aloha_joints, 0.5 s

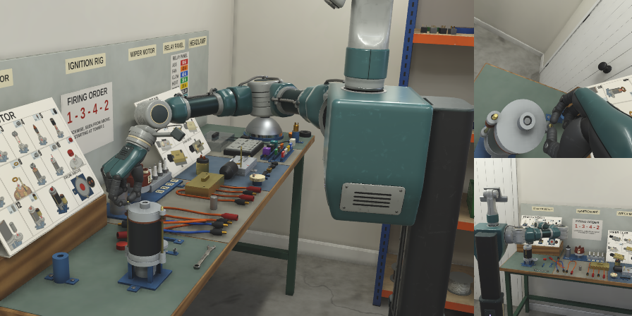R joints 81 58 -86 100 97 -52 -22, 549 -154 177, 0 -1 -100, 52 86 -1, 0, tips 17 34 106, 20 55 108, 6 44 64, -10 41 57, -22 41 52. Torso joints 787. Base. Camera 158 1017 656, 11 -95 -28, -99 -13 4
[1.407, 1.015, -1.509, 1.743, 1.692, -0.907, -0.381, 0.00, 0.017, 0.034, 0.106, 0.020, 0.055, 0.108, 0.006, 0.044, 0.064, -0.010, 0.041, 0.057, -0.022, 0.041, 0.052, 0.787, 0.000, 0.000, 0.000]

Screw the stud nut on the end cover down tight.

[1.289, 1.032, -1.398, 1.960, 1.049, -1.016, 0.624, 0.00, 0.018, 0.043, 0.102, 0.021, 0.045, 0.102, 0.006, 0.045, 0.063, -0.011, 0.043, 0.056, -0.021, 0.041, 0.051, 0.789, 0.000, 0.000, 0.000]
